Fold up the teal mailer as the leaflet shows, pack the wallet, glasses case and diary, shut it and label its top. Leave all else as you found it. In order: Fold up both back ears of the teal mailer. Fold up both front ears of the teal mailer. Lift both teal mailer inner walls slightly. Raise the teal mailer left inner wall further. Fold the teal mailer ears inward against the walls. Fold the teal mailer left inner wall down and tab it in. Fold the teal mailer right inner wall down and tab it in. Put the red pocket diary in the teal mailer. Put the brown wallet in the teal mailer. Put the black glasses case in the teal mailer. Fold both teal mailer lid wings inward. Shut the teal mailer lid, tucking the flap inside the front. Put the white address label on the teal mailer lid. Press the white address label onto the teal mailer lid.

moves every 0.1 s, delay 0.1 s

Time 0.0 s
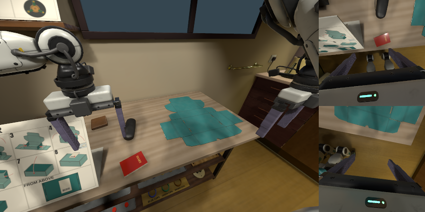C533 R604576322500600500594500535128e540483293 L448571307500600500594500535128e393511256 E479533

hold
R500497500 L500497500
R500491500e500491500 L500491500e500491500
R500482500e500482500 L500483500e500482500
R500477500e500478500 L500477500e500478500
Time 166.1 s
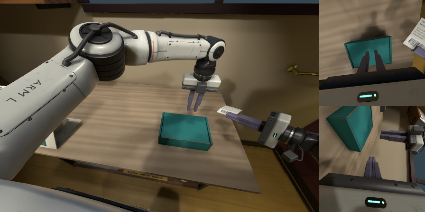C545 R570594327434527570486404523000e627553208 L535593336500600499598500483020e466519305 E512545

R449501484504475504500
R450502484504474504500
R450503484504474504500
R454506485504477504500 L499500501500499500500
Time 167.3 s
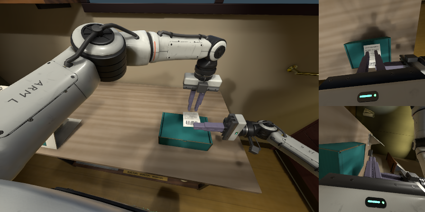C545 R533599316402512517488401502000e615574234 L535593336500600500599500484020e467519305 E512545

R498524497 L499535500
R499526494 L499537500e502517503
R499520493 L499533501e502514501
R499510495 L500528500
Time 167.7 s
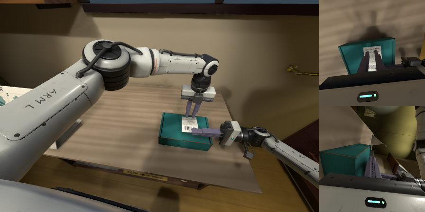C545 R532610314402512517489401502000e612578233 L534610336500600500599500484020e467527306 E512545

L500520500
L500509500
hold
R500500500
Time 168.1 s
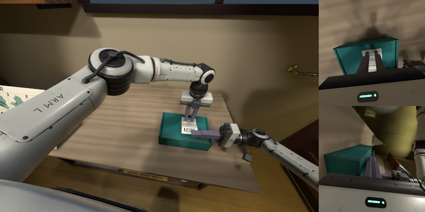C545 R532611314402511517489401502000e612578233 L535614336500600500599500484020e468530307 E512545

hold
R500498500500499499516 L500504501
R500495500
R500495499
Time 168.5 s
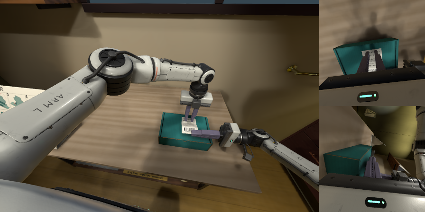C545 R532610314402512517488401502000e612578233 L535614336500600500599500484020e468530307 E512545

L500505501
L500505500
L500505500
R500499495 L500502498
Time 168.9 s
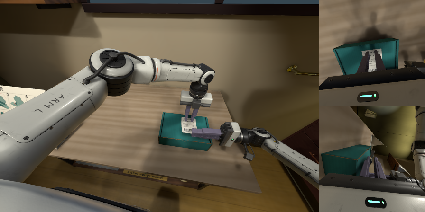C545 R532609314402512516488401502016e613577233 L535615336500600500599500484020e468530307 E512545

R500498482 L499495493
R510496476 L497491485
R530492485 L496491476
R543489493 L496499476e491487502
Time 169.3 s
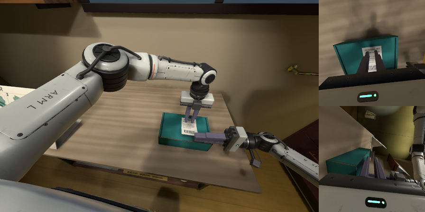C545 R538607306402512517488401502016e617574226 L533612330500600500599500484020e464526308 E512545

R548488496 L499506488
R539491497 L500509497
R519496498 L500510500
L500508501
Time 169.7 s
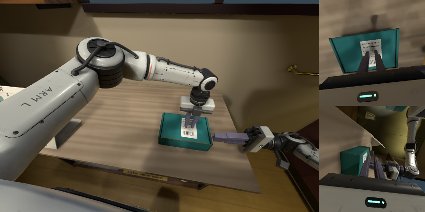C545 R554603305402512517488401502016e620570223 L533615326500600500599500484020e463525308 E512545

R499500501
L499503498
R500501501 L498495494
L497489485
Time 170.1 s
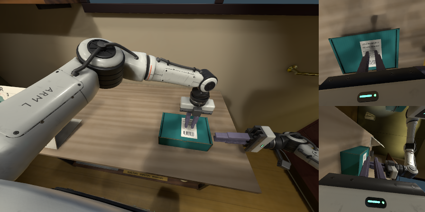C545 R554603305402512516488401502016e620570223 L533615326500600500599500484020e463525308 E512545

L497488476
L496496475
L498506487
L500512498
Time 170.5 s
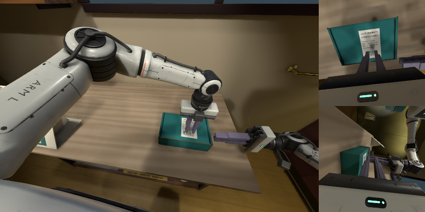C545 R554603305402512516488401502016e620570223 L531612317500600500599500484020e460521308 E512545

L500513500e503505500
L500510500e503501499
L500506500e502503500
Le500505501
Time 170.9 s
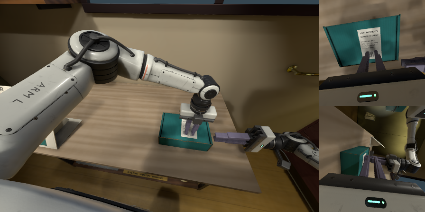C545 R554603305402512516488401502016e620570223 L531615317500600500599500484020e461522309 E512545

hold
hold
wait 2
R500501502
hold
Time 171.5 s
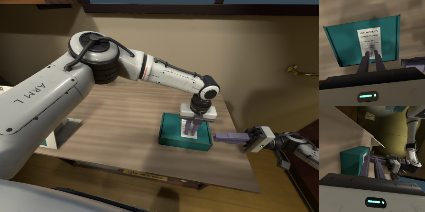C545 R554603305402512516488401502016e620570223 L531615317500600501599500484020e461523309 E512545

hold
R501500501
hold
R501498501500500500527 L499504500500500500503
R507485502 L497484501
R514469504500500500540 L493461502500500500526e488475498
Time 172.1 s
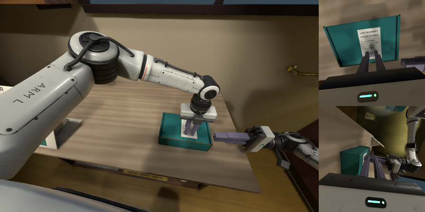C545 R554603305402512516488401502016e620570223 L531615317500600501599500484020e461522308 E512545

R517461504500500500540 L479452505503500499500
R517463503500500500522 L463458508507501499526
R510477502 L455462512508500499500
R503492501 L455466512507500500500
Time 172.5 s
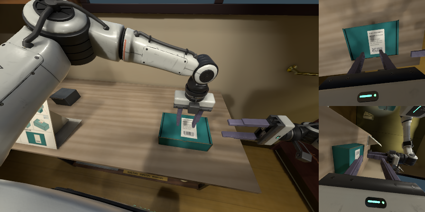C545 R561588307402512516488401502070e623563222 L522598319502600507599500483068e449509308 E512545

L471479507505500500500e471482494
L490493502
hold
hold
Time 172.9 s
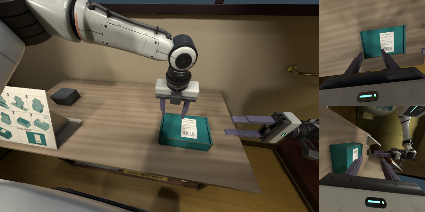C545 R562586307402512516488401502070e623563222 L509588323503599514599499483070e435501306 E512545

hold
L500500500
R500500500
hold
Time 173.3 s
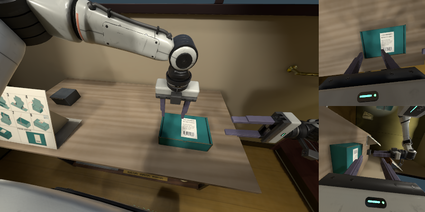C545 R561586307402512516488401502070e623563222 L509588323502599514599500483070e436502306 E512545

hold
hold
hold
hold
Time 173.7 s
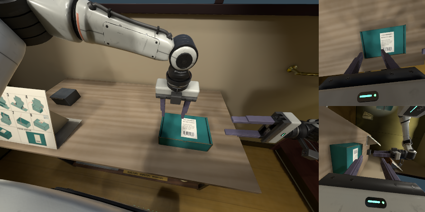C545 R561586307402512516488401502070e623563222 L509588323502599514599500483070e436502306 E512545

done
